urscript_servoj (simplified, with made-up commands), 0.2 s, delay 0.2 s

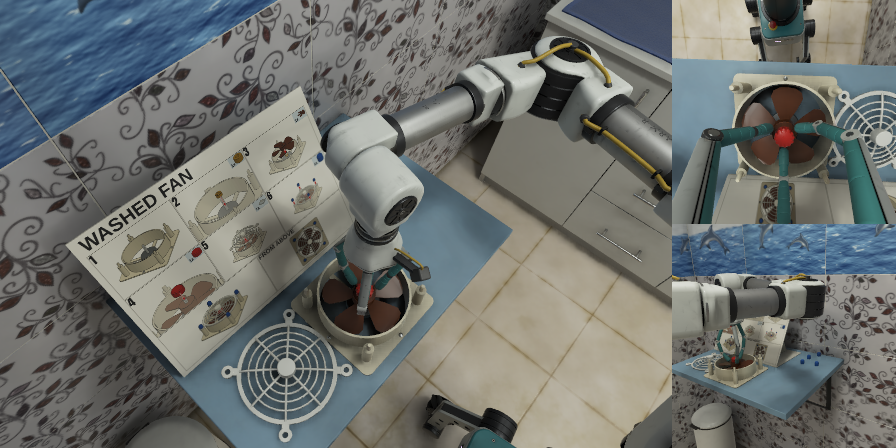R joints 89 33 -84 102 -93 94 -165, 482 -43 63, 0 1 -100, 60 80 0, 37, tips 0 -25 200, 22 12 200, -22 12 199. Torso joints 312. Base. Camera 347 270 829, 28 -44 -85, -83 -56 2
servoj([1.5614, 0.5725, -1.4609, 1.7726, -1.6217, 1.6476, -2.8768])
rq_move(201)
set_thumb([0.000, -0.025, 0.200])
set_index([0.022, 0.012, 0.200])
set_middle([-0.022, 0.012, 0.199])
set_torso([0.312])
set_base([0.000, 0.000, 0.0000])

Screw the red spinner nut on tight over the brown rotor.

servoj([1.5603, 0.5722, -1.4605, 1.7722, -1.6210, 1.6472, -2.9030])
rq_move(209)
set_thumb([0.000, -0.019, 0.200])
set_index([0.017, 0.010, 0.200])
set_middle([-0.018, 0.010, 0.199])
